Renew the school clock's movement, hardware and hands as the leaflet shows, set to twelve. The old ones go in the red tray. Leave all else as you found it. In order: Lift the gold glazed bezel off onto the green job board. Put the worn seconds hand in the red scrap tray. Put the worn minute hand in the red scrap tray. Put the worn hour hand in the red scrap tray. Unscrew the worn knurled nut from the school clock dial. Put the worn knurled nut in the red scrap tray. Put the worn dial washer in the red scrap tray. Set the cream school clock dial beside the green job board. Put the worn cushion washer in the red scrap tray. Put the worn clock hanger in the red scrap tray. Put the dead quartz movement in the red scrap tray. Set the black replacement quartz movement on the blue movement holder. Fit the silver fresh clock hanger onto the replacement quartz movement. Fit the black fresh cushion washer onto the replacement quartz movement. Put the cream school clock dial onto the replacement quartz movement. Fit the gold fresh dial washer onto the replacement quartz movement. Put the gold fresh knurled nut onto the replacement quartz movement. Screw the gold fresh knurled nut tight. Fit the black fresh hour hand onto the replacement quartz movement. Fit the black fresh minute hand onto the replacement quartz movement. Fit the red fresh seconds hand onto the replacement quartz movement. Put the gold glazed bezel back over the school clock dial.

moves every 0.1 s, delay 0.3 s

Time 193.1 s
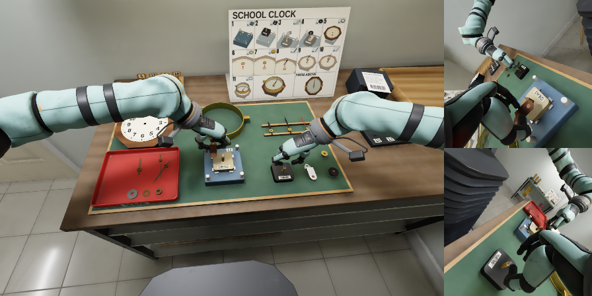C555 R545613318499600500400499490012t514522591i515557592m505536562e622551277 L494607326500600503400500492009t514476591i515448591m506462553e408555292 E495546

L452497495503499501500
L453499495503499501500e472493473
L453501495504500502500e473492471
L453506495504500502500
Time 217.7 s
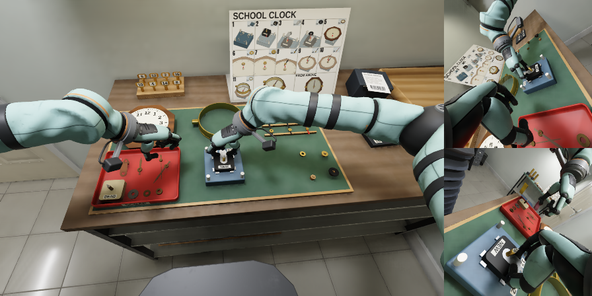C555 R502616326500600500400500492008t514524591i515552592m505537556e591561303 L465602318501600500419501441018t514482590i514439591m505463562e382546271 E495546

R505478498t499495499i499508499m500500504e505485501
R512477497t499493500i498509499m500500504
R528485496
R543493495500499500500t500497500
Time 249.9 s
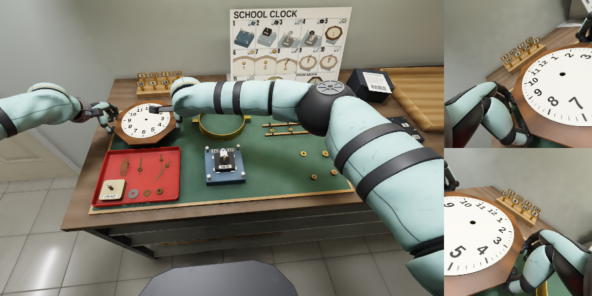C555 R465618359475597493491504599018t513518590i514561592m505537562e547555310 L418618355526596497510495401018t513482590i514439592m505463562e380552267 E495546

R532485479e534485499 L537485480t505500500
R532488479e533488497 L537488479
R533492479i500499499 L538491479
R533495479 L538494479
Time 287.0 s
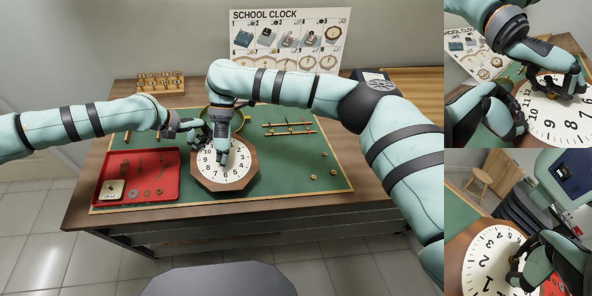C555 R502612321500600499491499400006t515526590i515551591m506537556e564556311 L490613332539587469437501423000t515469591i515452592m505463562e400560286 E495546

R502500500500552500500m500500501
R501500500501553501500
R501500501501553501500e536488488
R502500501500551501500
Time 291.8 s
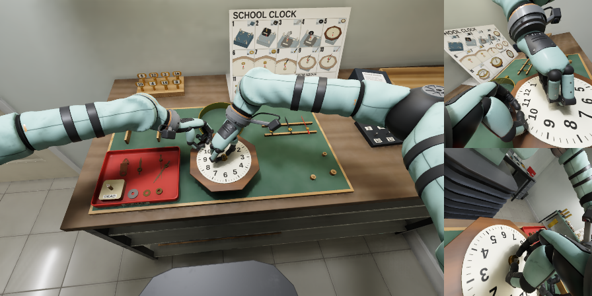C555 R502612322500600500415501448006t514525590i515551591m506536558e583556307 L490613332539587469437501423000t514469590i515452592m505463562e399560286 E495546

R502500499500546501500e507491497 Lt500501500
R502500498500545500500e505514497
R502500499501548500500
R502500500502551501500
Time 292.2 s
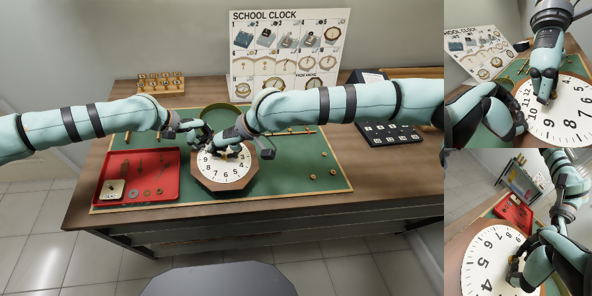C555 R503612323500600500402500521006t514526590i515552591m506536558e594547304 L490613332539587469437501423000t514468590i515452592m505463562e400560286 E495546

R501500499502552501500
R501500499501552500500
R501500499501553499500e455499516
R501500499501549499500i500497499
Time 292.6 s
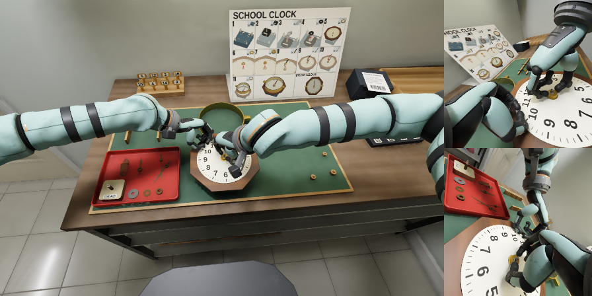C555 R503612322500600500442500581006t515526590i515552591m506536558e592553304 L490613332539587469437501423000t515469590i515452592m505463562e399560286 E495546

R501499499501529499500t500501500i500499500
R501499499501508499500t499500500i500501500
R501500500t500499500i500502500
R501500500500494499500t500498500i500503500
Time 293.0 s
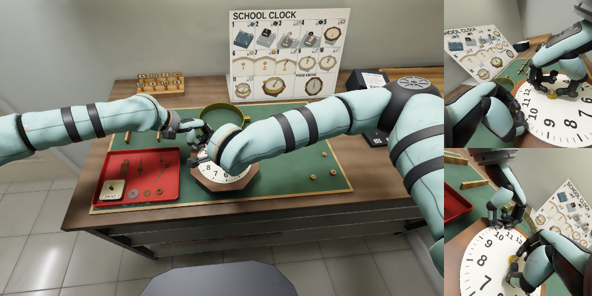C555 R504612322499600500510500599006t514525590i515551591m506536558e576554310 L490614332539587469437501423000t515469590i515452592m505463562e400560286 E495546

R500500500500476499500
R500500500500458500500
R501498500500450501500t500499500e544504485
R500498500500448501500
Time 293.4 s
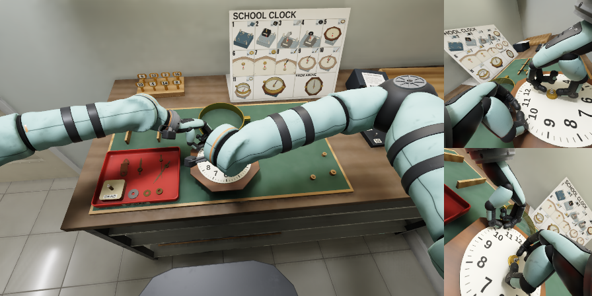C555 R504612322500600500504500600008t514524590i515553591m506536558e574553310 L490613332539587469437501423000t515469590i515452592m505463562e400560286 E495546

R499498499500447501500
R499498499500447501500t500501500i499501500m500500502
R499498499500449501500m500500503
R499497500500452501500
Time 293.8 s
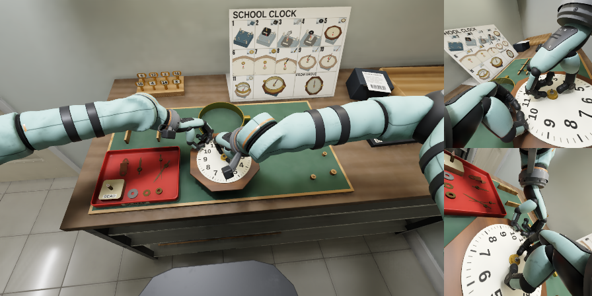C555 R503612322501600500435501576010t514523590i515554591m506536558e590555304 L490613332539587469437501423000t515469590i515452592m505463562e399560286 E495546

R499497501500452501500m500500502
R498498500499449501500
R498498498499447501500
R498497497499447501500
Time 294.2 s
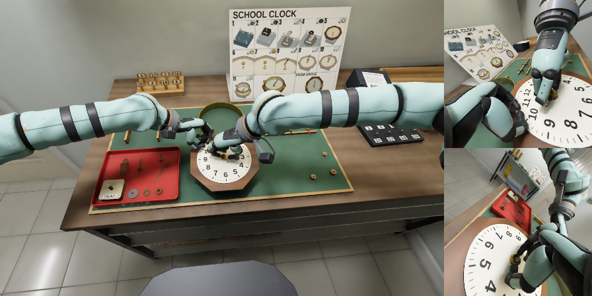C555 R503612322501600501401501510009t514524590i514555591m506536561e595549303 L490613332539587469437501423000t515469590i515452592m505463562e399560286 E495546

R498497497499448500500m500500501
R499498498499448500500
R500498498499447500500
R500498497500449499500t500501500i500499500
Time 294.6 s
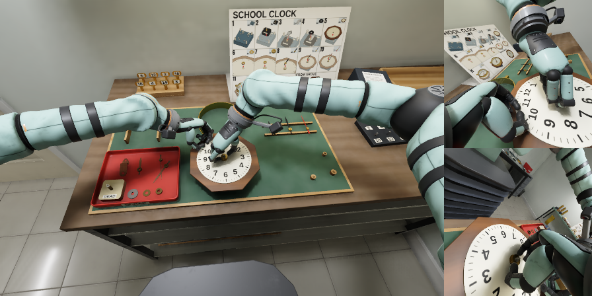C555 R503612322500600500423500437009t514524590i514555591m506536562e585555306 L490613332539587469437501423000t515469590i515452592m505463562e399560286 E495546

R499498498500466499500t500504500i500495500 Li500501500
Lt499500501
Rt500499500i500495500
Rt500500499i500499499
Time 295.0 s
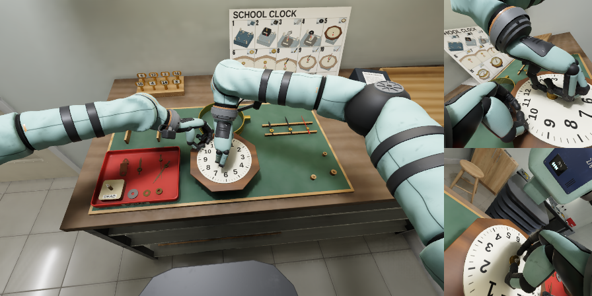C555 R503612321500600499486499401009t514524590i515555591m506536562e567556310 L490613332539587469437501423000t515469590i515452592m505463562e400560286 E495546

Rt501503498i501497498m500500498
hold
R501499499500502500500m500500497
R501499499501518500500t500504499i500496499e514500499
R501499499501539500500t500505499m500500497
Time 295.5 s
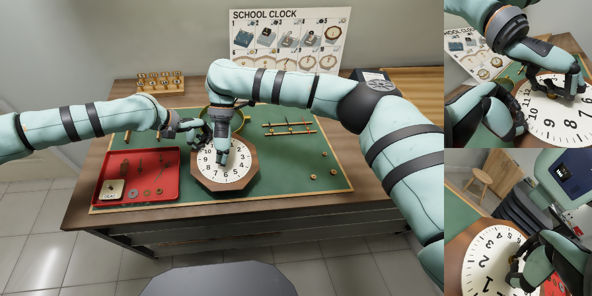C555 R503612321500600499491499400006t514525590i515551591m506536562e564556311 L490613332539587469437501423000t514469590i516453592m505463562e399560286 E495546

R501499500500549501500i501495498
R501500500500552501500t501507498i501494498m500500498e543501489
R501500500500553501500t501508497i501494497m500500498
R501500500500553501500i501493497m500500498 Lt500501500
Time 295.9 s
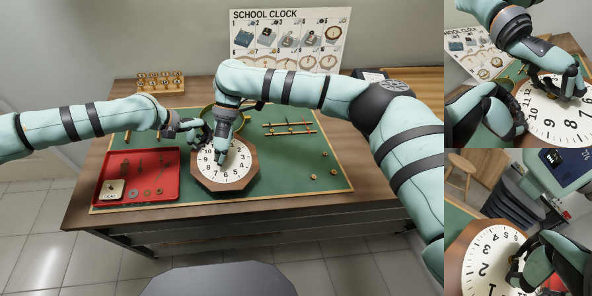C555 R503612321501600500462500407006t514525590i515551591m506536559e571556310 L490613332539587469437501423000t515469590i516453592m505463562e400560286 E495546

R502500501500552501500
R502500501501550500500t501509496i501492496m500501498
R502500499500548500500
R501500498500546501500e508500496
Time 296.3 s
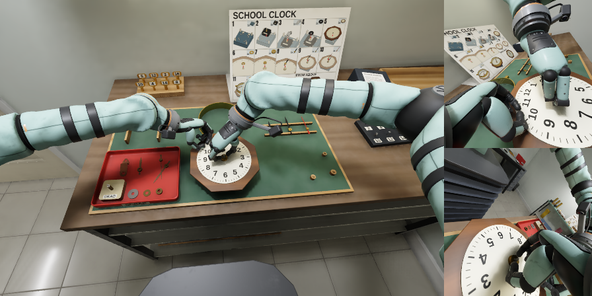C555 R502612322500600500407500462006t514526590i515551591m506536556e588554305 L490613332539587469437501423000t514469590i516453592m505463562e399560286 E495546

R501500498500546501500t501510496m500501498
R501500499501550501500 Li500499500
R501500499502552501500
R501500499502553501500
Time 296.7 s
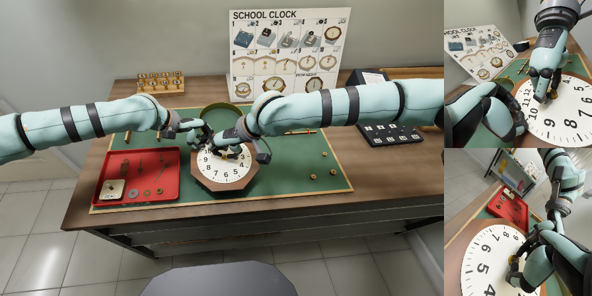C555 R503612322501600500406501534006t514526590i515551591m506537554e595548303 L490613332539587469437501423000t515469590i516453592m505463562e400560286 E495546

R500500499501553500500
R500500499501552499500
R500499499501542499500t500505498i501495498
R500499499501520499500t500501500i500499500
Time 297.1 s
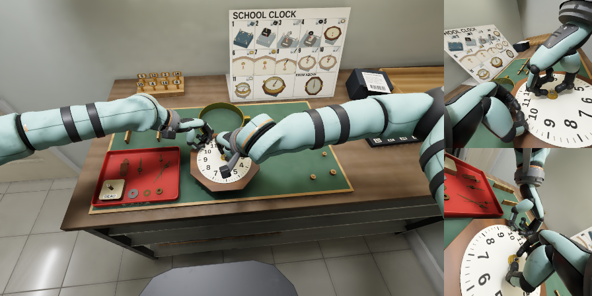C555 R504612322499600500457500590006t515526590i515551591m506538553e588554306 L490613332539587469437501423000t515469590i516452592m505463562e399560286 E495546

R500500500501504499500t500499500i500501500
R501500499501499500500t501498500i500502500
R501500499500488500500t500497500i499503500
R500500500500468500500 Lt500500501
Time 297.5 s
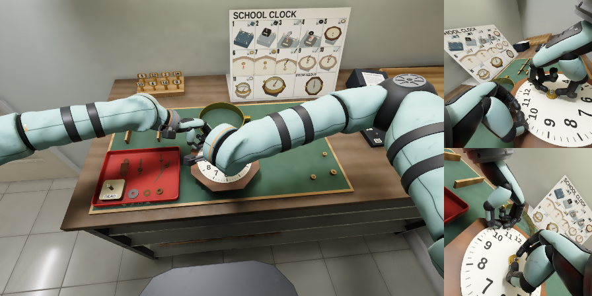C555 R504612322500600500513500599006t514526590i515551591m506538553e574553310 L490613332539587469437501423000t515469590i516452592m505463562e400560286 E495546

R500499500500454500500t500499500i500502500
R500498500500449500500m500499502e541500485
R500499499500447501500i500501500m500500505 Lt499500500
R499499499500447501500m500500505
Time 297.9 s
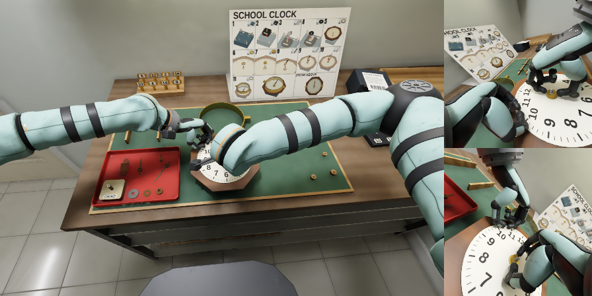C555 R504612322500600500490500599010t514524590i515553591m506538553e580556308 L490613332539587469437501423000t515469590i516452591m505463562e400560286 E495546

R499498499500448501500m500500505
R499497500499451501500m500499504
R499497501499452501500
R498497501500451501500
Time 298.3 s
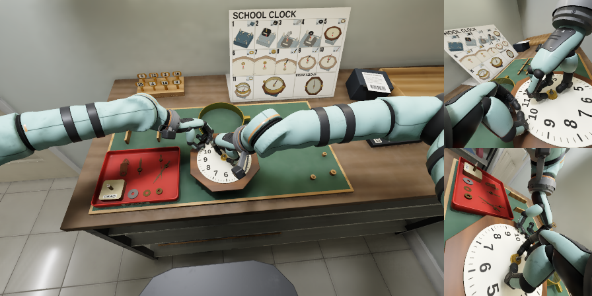C555 R503613322501600500422501563010t515524590i515555591m506538557e594554303 L490613332539587469437501423000t515469590i516452592m505463562e399560286 E495546

R498497499499449501500
R499498497499448501500m500500501
R498498497499447501500
R498498497499448500500
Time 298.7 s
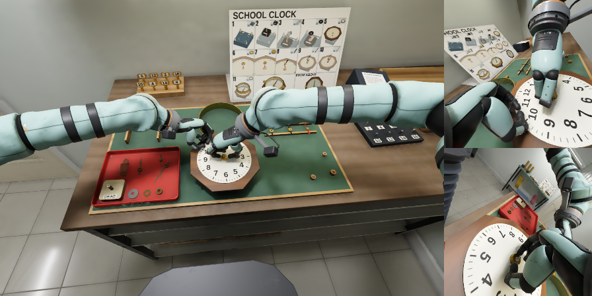C555 R503613323501600501400501493010t515524590i515555591m506537560e593550304 L490613332539587469437501423000t515469590i516452592m505463562e399560286 E495546

R499498497499448499500m499500501
R500498497500448499500
R500498498500455499500i500497500
R500498499500475499500i501496500
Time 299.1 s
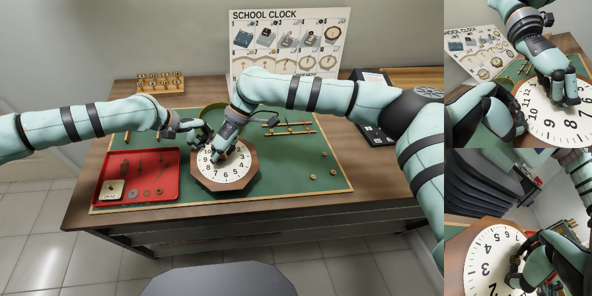C555 R503612322499600500435499424010t515524590i515555591m506537561e579557308 L490613332539587469437501423000t515469590i516452592m505463562e399560286 E495546

Ri500496500
R501499498501501499500i500495500
R501499498500503499500t500503500i500499500
R501498499500502500500t500505499i500498498m500500498
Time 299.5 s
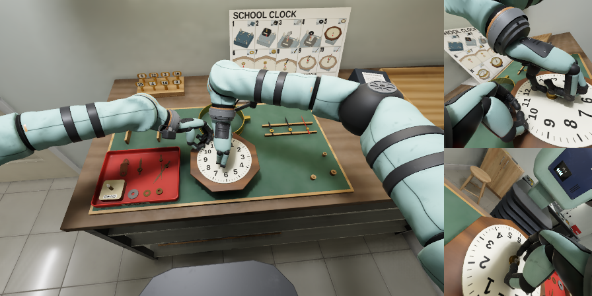C555 R503612321499600499491499400009t515524590i515553591m505537562e564556311 L490613332539587469437501423000t515469590i516452592m505463562e400560286 E495546

R500499499500508500500t500506499i500497498e505498500
R500499499500528500500m500500497
R501499500500544500500
R501500500500551500500
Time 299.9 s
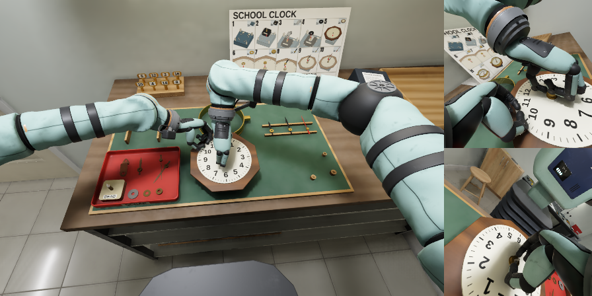C555 R503612321500600499489499401007t514524590i515551591m505537562e565556311 L490613332539587469437501423000t515469590i516452592m505463562e399560286 E495546

R501500500500552500500
R502500501500552501500m500500499e538492488
R502500501501552501500
R502500500501551500500
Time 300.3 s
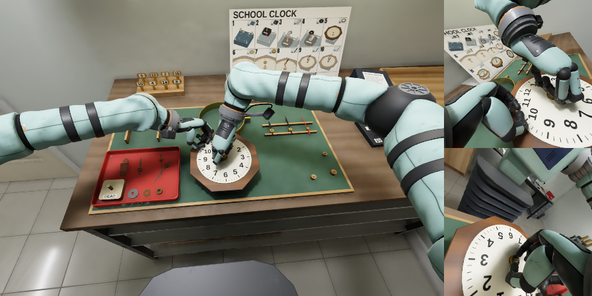C555 R502612321500600500437500423006t514525590i515551591m505537559e578556308 L490613332539587469437501423000t514469590i516452592m505463562e399560286 E495546

R502500500500549501500
R502500499500547501500e510491495
R502500498500545501500e506514496
R502501499501547501500
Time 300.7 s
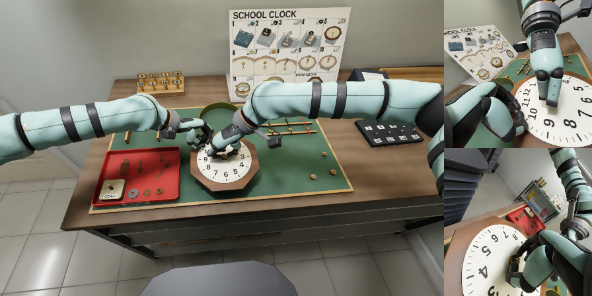C555 R503612322501600501400501490006t514526590i515551591m505537558e592549304 L490613332539587469437501423000t514469590i516452592m505463562e399560286 E495546

R502500499501551501500
R501500499501552501500
R501500499501552500500
R501500499501553500500
